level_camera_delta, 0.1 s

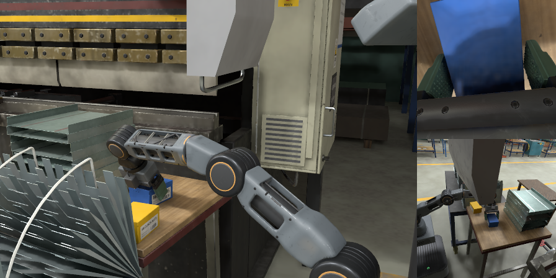R -170 443 1208, 26 87 43, 85 0 -53, 90. Camera 1225, 0 23 97, 100 -1 0

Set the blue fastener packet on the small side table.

R500502500500500500494
